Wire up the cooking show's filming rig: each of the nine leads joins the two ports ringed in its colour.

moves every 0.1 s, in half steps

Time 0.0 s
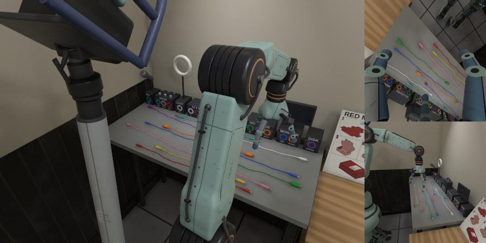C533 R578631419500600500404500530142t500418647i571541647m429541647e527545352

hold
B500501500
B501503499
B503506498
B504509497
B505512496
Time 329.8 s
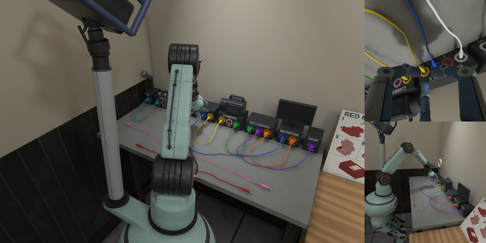C533 R521674534525589539491462592021t500481633i516510632m484509633e502566441

B500527499
B501530500
B501532500
B501534500
B501536500
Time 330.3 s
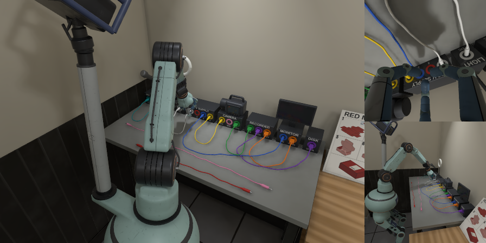C533 R507674543525589539491462592021t500481633i516510632m484509633e488566450

B501536500
B501538499
B501538499
B501538500
B501538500
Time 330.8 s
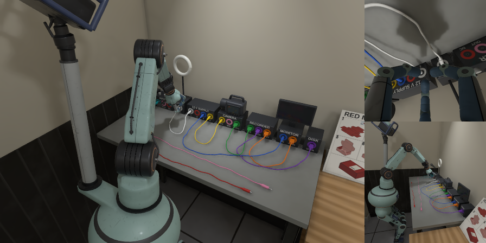C533 R489674554525589539491463592021t500481633i516510632m484509633e471566462

B501537500
B501536499
B501535499
B501532500
B501531500
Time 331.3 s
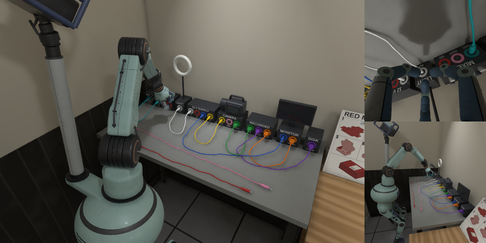C533 R473674565525589539491463592021t500481633i516510632m484509633e455566472

B501528500
B501525500
B501522500
B501519500
B500515500
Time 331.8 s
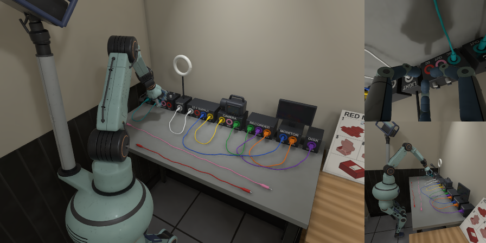C533 R462674572525589538491463592021t500481633i516510632m484509633e444566480

B500511500
B500508499
hold
hold
hold
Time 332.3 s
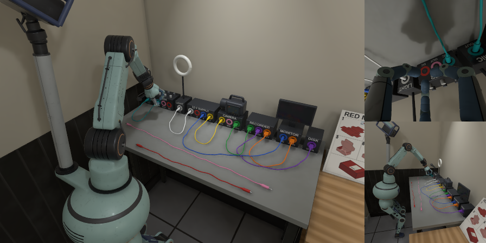C533 R459674574525589538491463592021t500481633i516510632m484509633e441566481

R500500497498496499500t500497500i502501500m497502500
R494500495496492499500
R487500493493488500500i502501500
R484500488491482499500
R479500485488474499500
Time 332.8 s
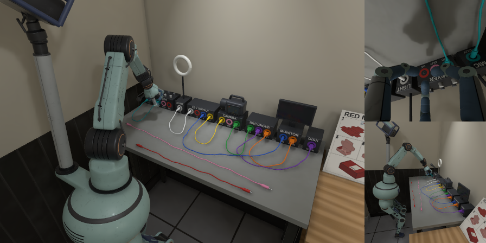C533 R457674572522590536482467593027t500479633i518511633m481511633e440565481

R476500482487470498500
R474500481487468498500
R474500478486468499500
R475500480487468501500
R474500481487466501500
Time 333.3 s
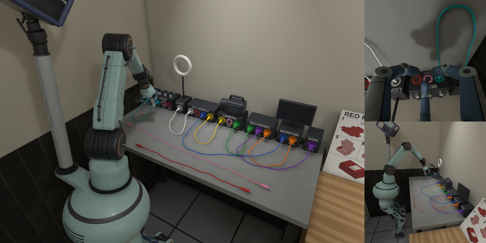C533 R450675567513594530455479587027t500479633i518511633m481511633e440563479

R474500481487466501500
R472500480489466502500
R475500480489466502500
R475500480489466502500
R474500481490466503500
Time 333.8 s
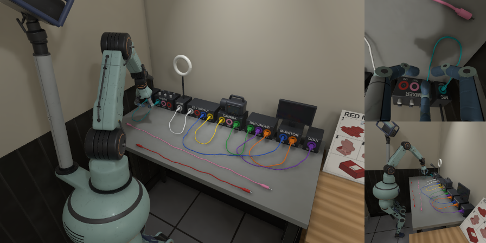C533 R443675561504597523429487569027t500479633i518511633m481511633e439562477

R474500481492466504500
R474500481492466504500
R475500480492466504500
R472500480494464505500
R471502479494464505500
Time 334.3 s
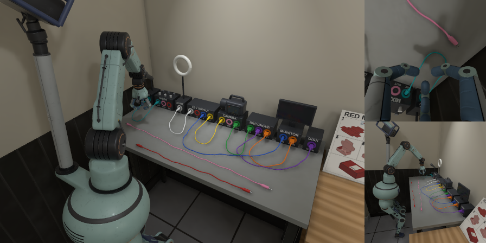C533 R435675556494599515411488544027t500479633i518511633m481511633e438561476

R465508473494466505500
R457514467496470505500
R454520464498480503500
R457524467
R466520475499498502500
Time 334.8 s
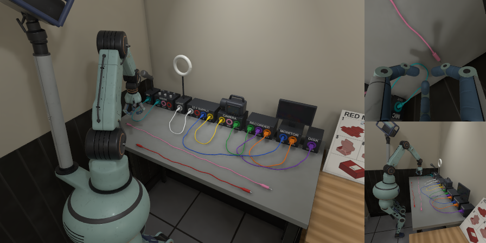C533 R424679547488599510404486523027t500479633i518511633m481511633e436560475

R479512485
R490508490
R494504495
R497502498
hold
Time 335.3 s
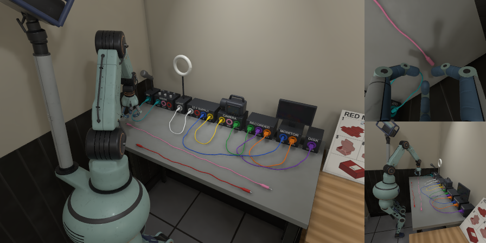C533 R420681544488599510404486523027t500479633i518511633m481511633e434560475

hold
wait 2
R499508502
R497520500500498500500
R494540501
R493552500500496500500
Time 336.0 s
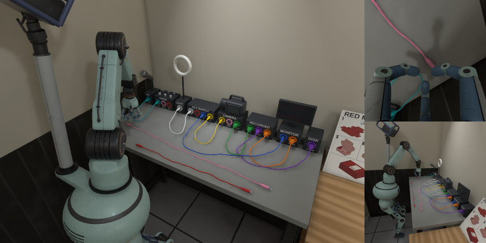C533 R420686544488599510404486522027t500479633i518511633m481511633e434562478

R494552501
R497546500
R498534499
R498524499
R500516500
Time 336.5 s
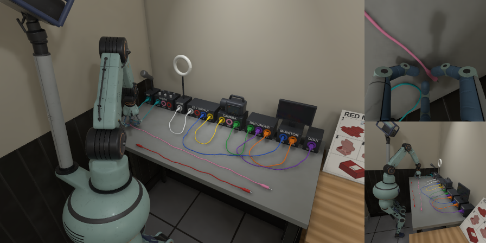C533 R419697544487599510403486521027t500479633i518511633m481511633e433568484

R500514500
R500510500
R500508500
Rt500499501
hold
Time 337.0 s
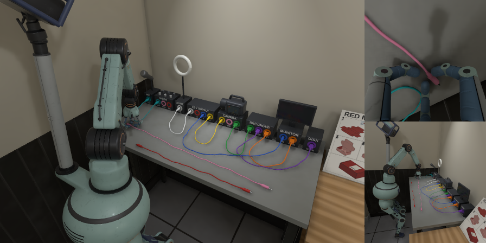C533 R419699544488599510403486521026t500480631i518511633m481511633e433569485

Rt500498502
hold
Rt500502502i496497500m505497500
Rt500503502
Ri496498500
Rt500502502i495498500m505497500
Rt500502502i496498500m505497500
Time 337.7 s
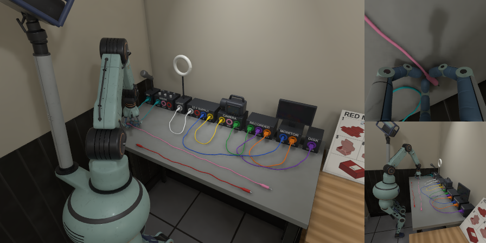C533 R419699544488599510403486521017t500484631i514508633m486508633e433569485

Rt500502502i496497500m505497500
Rt500503501i500500499m500500499
Rt500503501
Rt500503501
Rt500503501
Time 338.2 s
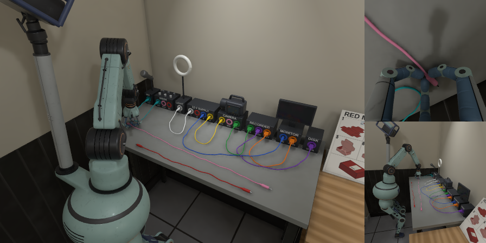C533 R419699544488599510403486521011t500489631i513508632m487507633e433569485

Rt500503501
Rt500503501
Rt500503501
Rt500503501
Rt500499501
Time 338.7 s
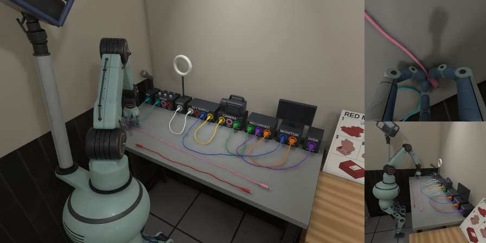C533 R419699544488599510403486521008t500494632i513508632m487507632e433569485

Rt500508494i487492491m513493490
Rt500516486i476486478m524486477
Rt500522478i471483466m529484467
Rt500518484i475484474m523487476
Rt500515489i479486481m520489482
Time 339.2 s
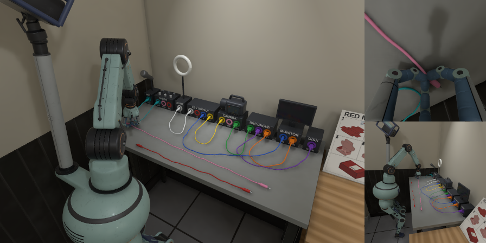C533 R419699544487599510403486521000t500497629i509507630m492504629e433569485

Rt500514489i480487482m519489483
R500494500i480487481
R500486500t500515488m520489481
R500476500
R500468500
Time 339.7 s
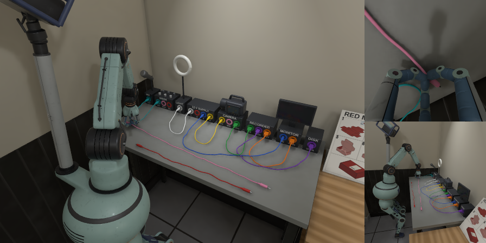C533 R419696544487599510403486521000t500497630i509507631m492504630e433568484

R500452500i479486480
R500438500
R500434500
R500442500
R500458500
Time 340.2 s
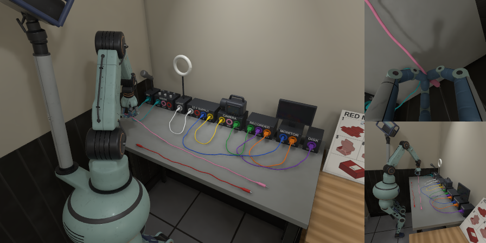C533 R419681544488599510403486521000t500497630i509507631m492504630e434560475

R500472500
R499482502
R500490500
hold
R500500500
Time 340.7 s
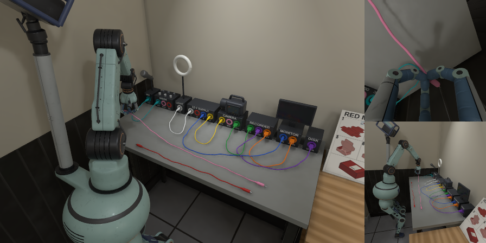C533 R419676544488599510403486521000t500497630i509507631m492504630e434558473

hold
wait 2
R502500501500502500500
R505500504500508500500
R510500507498514499500
R515500511498520499500
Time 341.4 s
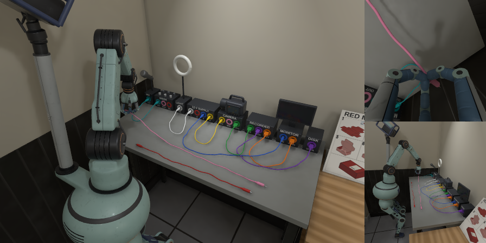C533 R421676545489599510405486528000t500497630i509507631m492504630e434558473

R519502514500528497500
R523502516500532497500
R523500519498536499500
R524500518498536499500
R523500516500534497500
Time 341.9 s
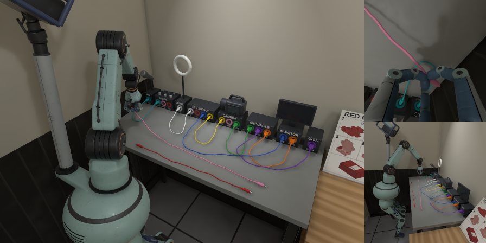C533 R427677550494599512418488557000t500497630i509507631m492504630e435560475

R523500516501534498500
R524502518501536498500
R523502519501536498500
R523502519501536498500
R524500518503536500500
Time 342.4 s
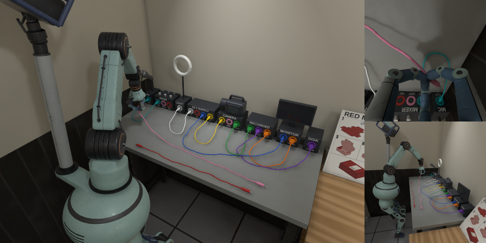C533 R433677555499599514442488580000t500497630i509507631m492504630e436562478

R524500518503534500500
R523500516503534500500
R524502518503536500500
R523500519503536500500
R524500518503534500500
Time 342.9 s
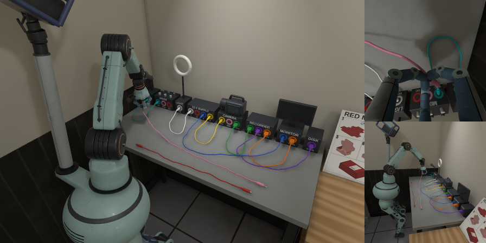C533 R440677560504599516471486595000t500497630i509507631m492504630e438564480

R524500518504534501500
R524502518504536501500
R522502518506534499500
R522502518506534499500
R524506518504532501500
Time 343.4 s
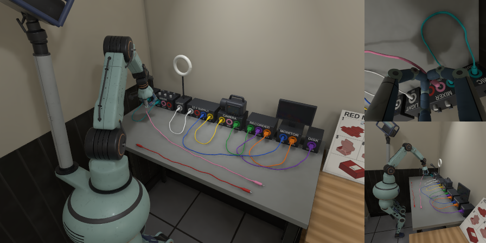C533 R447677565509598518504482598000t500497630i509507631m492504630e439567482

R525520520504528501500
R522534524503522500500
R518542523503512500500
R512546518
R509538511
